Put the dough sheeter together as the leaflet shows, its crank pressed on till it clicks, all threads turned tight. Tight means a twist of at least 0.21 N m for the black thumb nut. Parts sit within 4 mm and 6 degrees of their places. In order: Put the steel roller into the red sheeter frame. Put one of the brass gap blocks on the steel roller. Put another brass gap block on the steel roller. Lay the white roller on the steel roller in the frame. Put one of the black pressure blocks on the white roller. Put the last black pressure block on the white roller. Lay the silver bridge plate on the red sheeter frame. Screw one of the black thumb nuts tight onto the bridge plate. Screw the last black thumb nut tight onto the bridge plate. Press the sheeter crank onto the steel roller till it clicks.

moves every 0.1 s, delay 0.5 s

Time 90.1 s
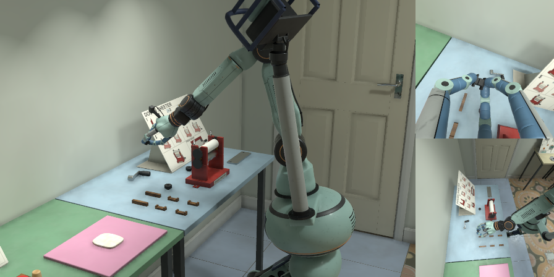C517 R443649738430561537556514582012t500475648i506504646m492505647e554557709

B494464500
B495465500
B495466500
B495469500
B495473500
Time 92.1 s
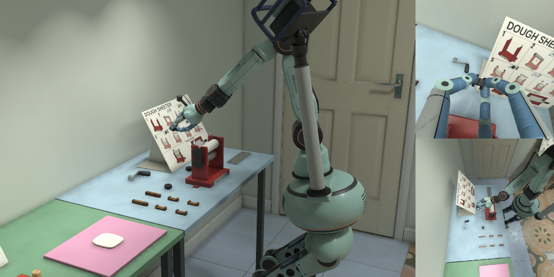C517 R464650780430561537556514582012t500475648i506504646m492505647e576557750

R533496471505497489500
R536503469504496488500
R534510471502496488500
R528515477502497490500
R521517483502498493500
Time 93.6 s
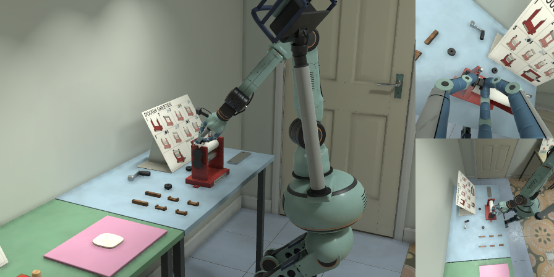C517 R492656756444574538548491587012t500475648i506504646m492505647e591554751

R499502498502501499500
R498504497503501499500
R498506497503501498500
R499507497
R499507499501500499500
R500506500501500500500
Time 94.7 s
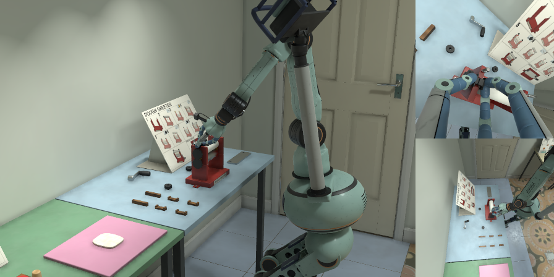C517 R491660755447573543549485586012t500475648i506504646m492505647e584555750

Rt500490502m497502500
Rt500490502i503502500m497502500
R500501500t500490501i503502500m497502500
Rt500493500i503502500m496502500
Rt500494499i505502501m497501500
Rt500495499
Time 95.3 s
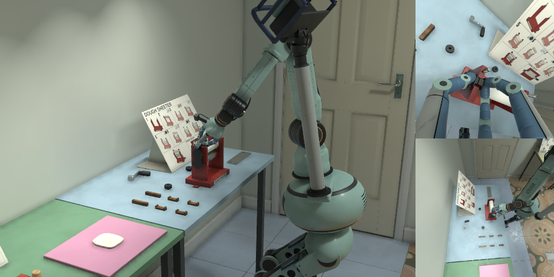C517 R491660755447573543549485586020t500468649i509506646m490507647e584555750

Rt500494499
Rt500493499
Rt500493499
Rt500493499
Rt500493499
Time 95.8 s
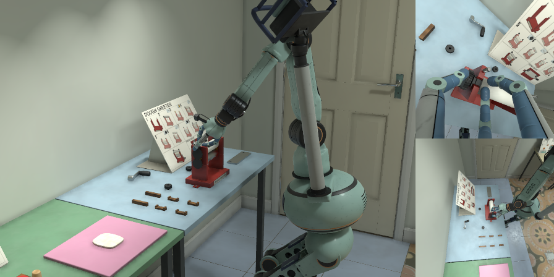C517 R491660755447573543549485586034t500457649i513508646m486509647e584555750

Rt500494499
R502498500
R505494500
R507489500
R506483504500502502500
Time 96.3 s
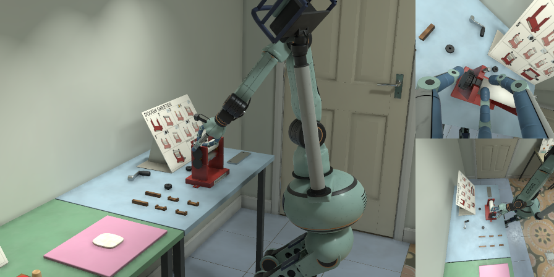C517 R491660755447573543549485586042t500447648i515509646m486509647e584555750

R504478510501503504500
R500474521502502506500
R496472531504501507500
R491472541507499507500
R486472547510495507500
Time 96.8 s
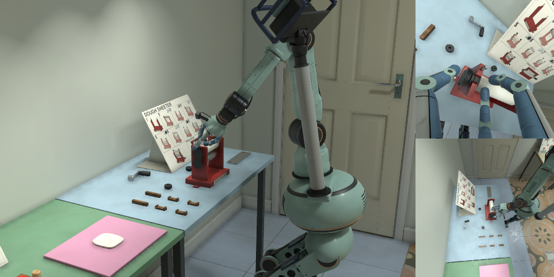C517 R494656756447573543550486585045t500442647i515509646m486509647e590554751

R485474550513491505500
R485477551517486501500
R489485552520481494500
R495494548520479487500
R500501535515483487500
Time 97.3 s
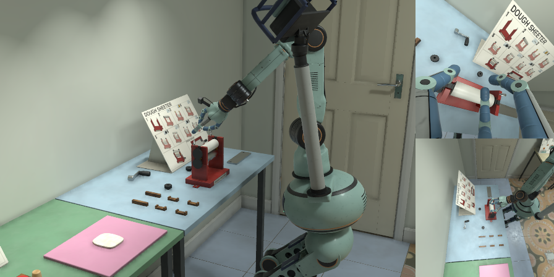C517 R491642772439563549552485584045t500442647i515509646m486509647e601554750

R503506522509488489500
R503506514506491491500
R504507513506492491500
R504508514506492491500
R503507514505492492500
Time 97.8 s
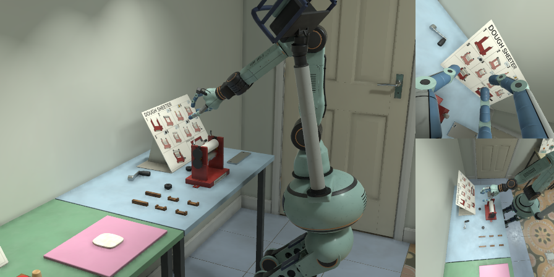C517 R485633798429554546521454586045t500442647i515509646m486509647e598554743

R506511516506489490500
R512523522507481483500
R519535525506476478500
R525543521503478476500
R529545516500482476500
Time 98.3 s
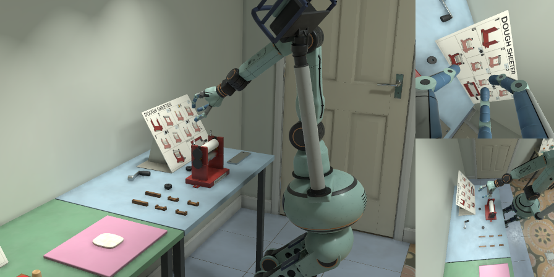C517 R487637807432561541497442582045t500442647i515509646m486509647e593554743

R533544514497484477500
R537543515495486477500
R539540517495488478500
R539536519495489479500
R539533523495490479500
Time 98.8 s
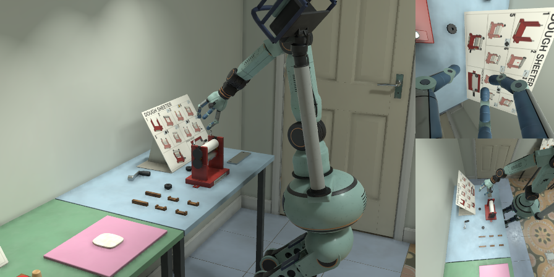C517 R499657818449583523444448565045t500442647i515509646m486509647e580556751

R535529525495493481500
R529524524496495485500
R521518519498497490500
R513513514499499493500
R506507509
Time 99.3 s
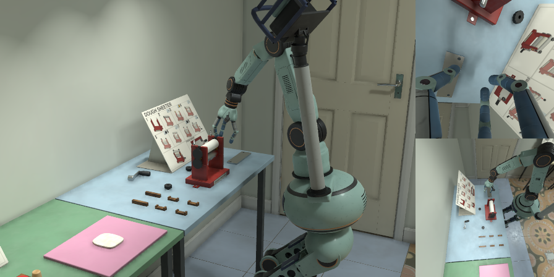C517 R521678827482598505416482551046t500442647i515509646m486509647e569562768

R502503504
R500501501
hold
hold
hold
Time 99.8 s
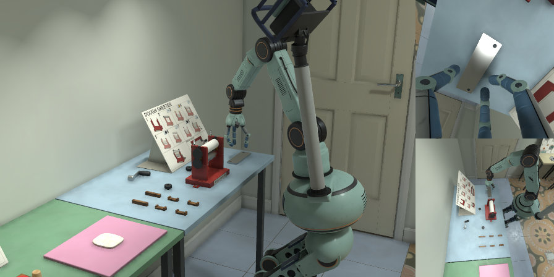C517 R531687836499600500412500547046t500442647i515509646m486509647e563568779

Rt500494500
hold
Rt500494500
hold
hold
hold
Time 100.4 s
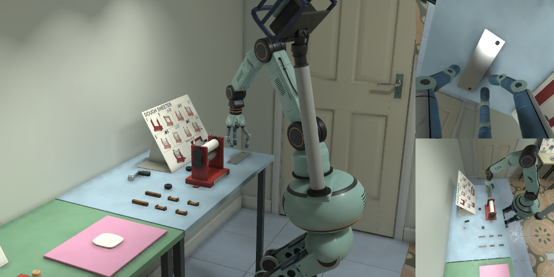C517 R531688837500600500412500547046t500442647i515509646m486509647e563568779

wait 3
R499504500t500501500
R499509501
R498517501
R498522501
R499522501
R500520500500500500500
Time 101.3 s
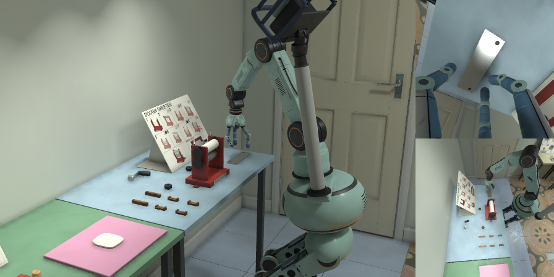C517 R531688837500600500412499547050t500435647i515509646m486509647e563568780

R500514499
R501508499
R501504500
R501502500
hold
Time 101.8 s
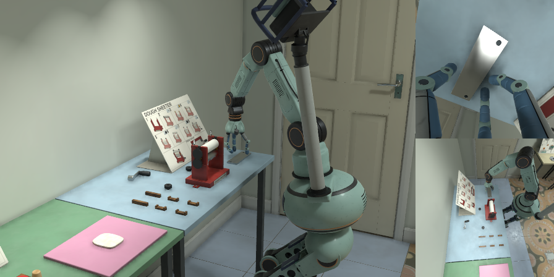C517 R531698837500600500412500547050t500436647i515509646m486509647e559573785

hold
Rt500513500
Rt500523500
Rt500521500
Rt500518500
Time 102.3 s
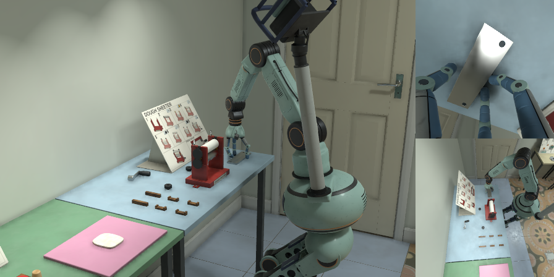C517 R531701837500600500412500547050t500436647i515509646m486509647e558574786

Rt500518499m499499500
Rt500517498i500498500m499498500
Rt500518497i500496500m498496499
Rt500516497i500492499m498492498
Ri500488498m499489498
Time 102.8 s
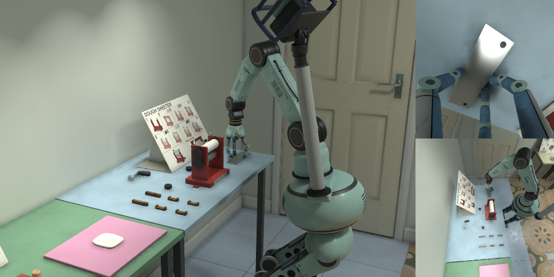C517 R531701837500600500412500547037t500457648i515510647m486510647e559574786

Ri499487497m501487497
hold
hold
hold
R500500500
R500497500
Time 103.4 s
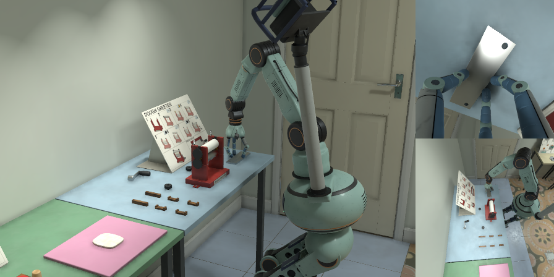C517 R531701837500600500412500547037t500459648i515512647m484512647e558574786

R499493500
R499485498
R498478495
R496469489
R493462484
R492456478
R491453474
